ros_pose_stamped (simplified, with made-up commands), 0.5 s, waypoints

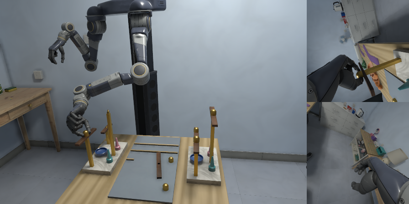R 332 -331 393, 0 0 -100, 100 0 0, 30, tips 15 24 125, 24 70 126, 7 69 125, -10 40 66, -21 39 59. L 572 339 189, -2 90 -44, -100 -2 0, 6, tips 16 -32 124, 17 -63 125, 6 -44 70, -10 -40 61, -21 -40 56. Base. Camera 964 1116 605, -68 -65 -34, -68 73 -5
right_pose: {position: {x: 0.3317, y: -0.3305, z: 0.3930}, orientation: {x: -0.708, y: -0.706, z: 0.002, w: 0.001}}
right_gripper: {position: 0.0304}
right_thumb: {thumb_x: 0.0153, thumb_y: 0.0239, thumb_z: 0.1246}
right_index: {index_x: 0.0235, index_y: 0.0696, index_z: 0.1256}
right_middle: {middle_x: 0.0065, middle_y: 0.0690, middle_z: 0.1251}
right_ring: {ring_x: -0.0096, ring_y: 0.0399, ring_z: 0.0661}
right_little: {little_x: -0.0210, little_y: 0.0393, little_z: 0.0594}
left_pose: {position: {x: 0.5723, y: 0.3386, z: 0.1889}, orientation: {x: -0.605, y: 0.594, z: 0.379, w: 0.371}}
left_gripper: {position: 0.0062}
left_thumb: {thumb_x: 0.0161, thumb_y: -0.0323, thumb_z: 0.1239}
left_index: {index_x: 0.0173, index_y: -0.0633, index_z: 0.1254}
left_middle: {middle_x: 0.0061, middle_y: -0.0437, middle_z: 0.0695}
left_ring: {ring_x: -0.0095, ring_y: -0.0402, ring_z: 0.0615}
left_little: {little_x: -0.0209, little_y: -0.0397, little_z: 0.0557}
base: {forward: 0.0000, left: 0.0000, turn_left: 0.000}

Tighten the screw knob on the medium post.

right_pose: {position: {x: 0.3310, y: -0.3299, z: 0.3937}, orientation: {x: -0.708, y: -0.706, z: 0.003, w: 0.000}}
right_gripper: {position: 0.0296}
right_index: {index_x: 0.0245, index_y: 0.0696, index_z: 0.1256}
right_middle: {middle_x: 0.0065, middle_y: 0.0689, middle_z: 0.1251}
right_ring: {ring_x: -0.0097, ring_y: 0.0398, ring_z: 0.0661}
right_little: {little_x: -0.0216, little_y: 0.0393, little_z: 0.0595}
left_pose: {position: {x: 0.5706, y: 0.3387, z: 0.1888}, orientation: {x: -0.524, y: 0.666, z: 0.329, w: 0.417}}
left_gripper: {position: 0.0000}
left_thumb: {thumb_x: 0.0175, thumb_y: -0.0565, thumb_z: 0.1151}
left_index: {index_x: 0.0198, index_y: -0.0384, index_z: 0.1153}
left_middle: {middle_x: 0.0061, middle_y: -0.0437, middle_z: 0.0647}
left_ring: {ring_x: -0.0095, ring_y: -0.0411, ring_z: 0.0568}
left_little: {little_x: -0.0208, little_y: -0.0402, little_z: 0.0523}
